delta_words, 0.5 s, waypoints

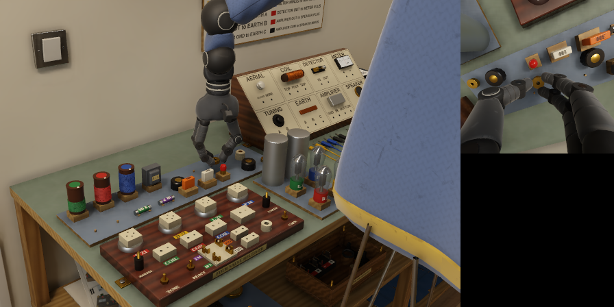R -14 611 1215, 0 100 0, -95 0 -31, 12, tips 0 -20 177, 15 17 178, -15 12 177. Base. Camera 670, 2 44 90, 100 -4 0

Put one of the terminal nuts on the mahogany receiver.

R left 3 up 12 near 10 ccw 2 close 12t500512496i500489496m500493497 B500500500
